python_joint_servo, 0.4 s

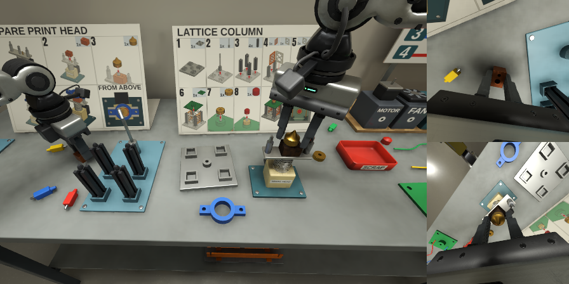R joints 120 33 -108 107 -66 83 95, 401 -109 150, 0 0 -100, 46 89 0, 35. L joints 91 74 -97 99 89 -84 3, 422 398 20, 0 0 -100, -38 -92 0, 26. Torso joints 366. Base. Head 7 43. Camera 122 10 384, 72 9 -69, 12 -99 0
right.servo_j([2.096, 0.577, -1.878, 1.861, -1.153, 1.446, 1.664])
right.gripper.move(0.035)
left.servo_j([1.582, 1.283, -1.687, 1.722, 1.559, -1.463, 0.045])
left.gripper.move(0.026)
torso.move(0.366)
base.move(0.000, 0.000, 0.000)
head.move(0.119, 0.759)

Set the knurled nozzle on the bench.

right.servo_j([2.120, 0.572, -1.906, 1.862, -1.138, 1.428, 1.961])
right.gripper.move(0.000)
left.servo_j([1.582, 1.283, -1.687, 1.723, 1.558, -1.464, 0.046])
left.gripper.move(0.000)
